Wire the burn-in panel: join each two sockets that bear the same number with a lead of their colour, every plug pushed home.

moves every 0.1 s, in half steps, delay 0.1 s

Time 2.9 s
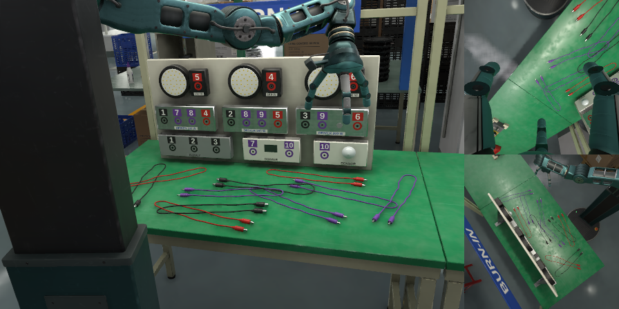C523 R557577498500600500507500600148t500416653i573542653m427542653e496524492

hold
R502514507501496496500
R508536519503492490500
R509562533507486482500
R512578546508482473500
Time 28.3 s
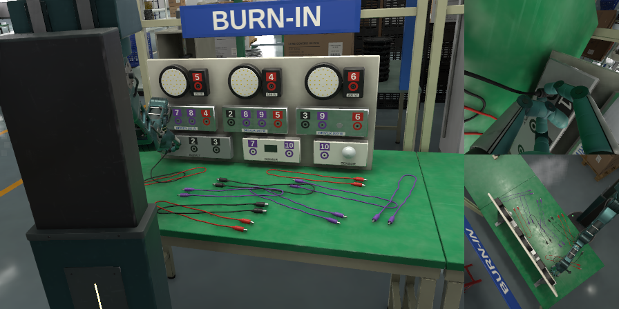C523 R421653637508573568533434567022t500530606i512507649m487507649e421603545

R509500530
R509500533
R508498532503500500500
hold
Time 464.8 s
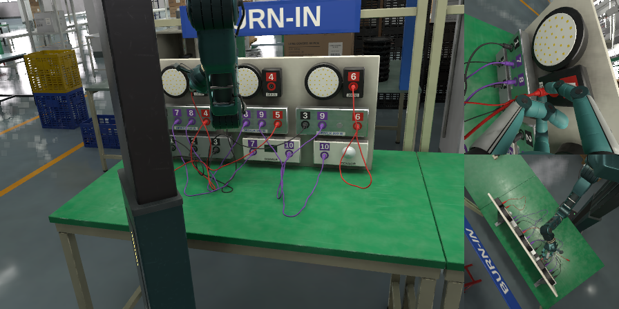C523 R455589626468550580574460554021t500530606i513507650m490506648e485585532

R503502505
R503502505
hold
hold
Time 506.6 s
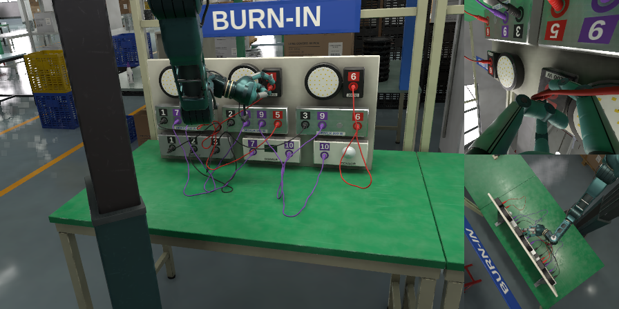C523 R523589607582513556451467580036t500530606i521512652m479512652e466578523

hold
hold
hold
hold
hold
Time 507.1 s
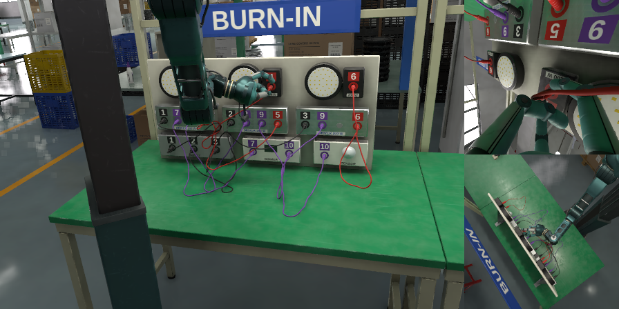C523 R523589607582513556451467580037t500530606i522512653m478513652e466578523

R498498490496502502500
R494498482490504502500
R490498477486504504500
R490498477486504504500
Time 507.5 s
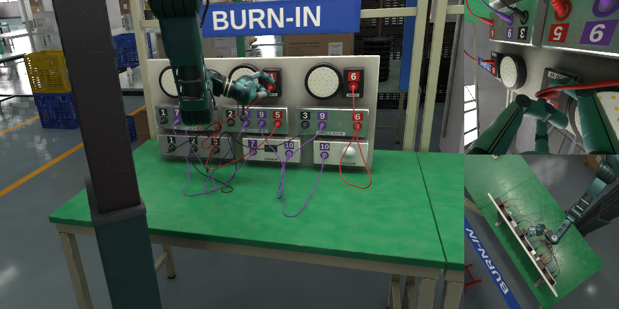C523 R522589604583518553453470583037t500530606i522513653m478513652e465579522

R492500478488506503500
R492500481490506502500
R494498488493504502500
hold
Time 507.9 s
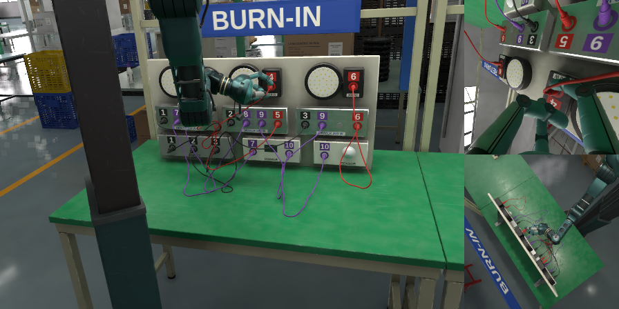C523 R520589600584524549456476587037t500530606i522513653m478513652e465579522

R500500500500500500500
hold
hold
hold
Ri490495500m509495500
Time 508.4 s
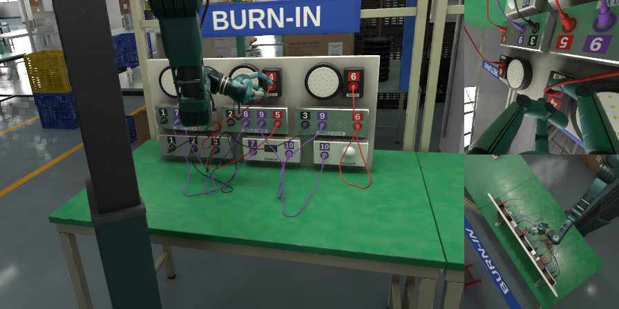C523 R520589600584524549456476587037t500530606i522513653m478513652e465579522

Ri480488490m520488491
Ri478487488m521488489
Ri480488486m521488486
hold
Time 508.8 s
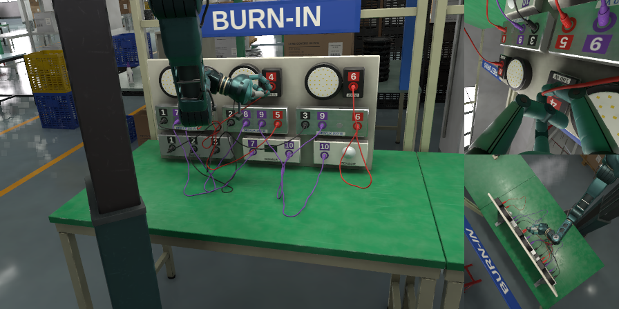C523 R520589601584524549456476587014t500530606i507504647m493504647e465579522

Rm519489486
Ri482489486m519489483
R500498497i481489485m519489483
hold
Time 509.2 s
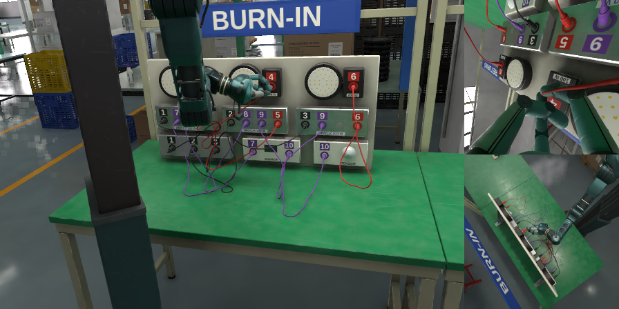C523 R520589600584524549456476587012t500530606i506503646m494503646e465579522

hold
hold
hold
R500498503
R502498507
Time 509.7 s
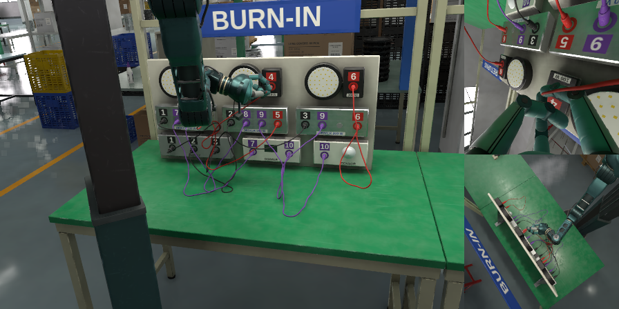C523 R520589600584524549456476587012t500530606i506503646m494503646e465579522

R506498515
R508498522
R509500527
R509500530
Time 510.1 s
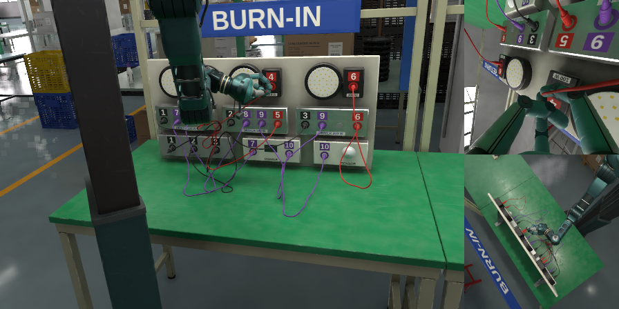C523 R521589602584524549457476587012t500530606i505503645m494503646e465577524

R511500532
R509500533
R508500535
hold
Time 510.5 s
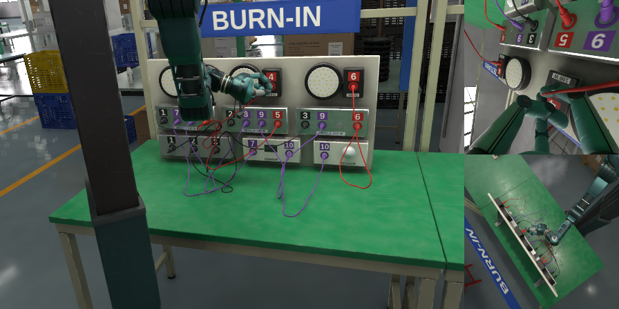C523 R521589602584524548457476587012t500530606i505503645m494503645e465576526

hold
R508500532
R505500522
R500500510
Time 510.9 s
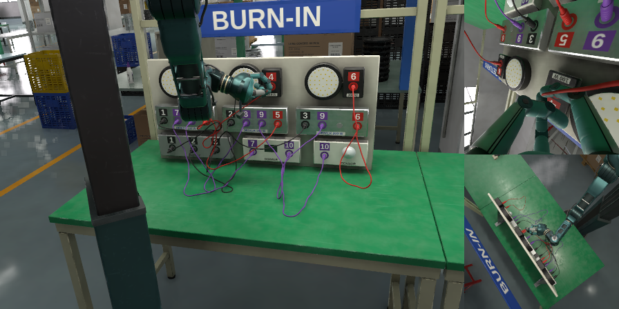C523 R521589602584524548457476587012t500530606i505503645m494503645e465577526

R497500500
R497500495
R495500493
hold
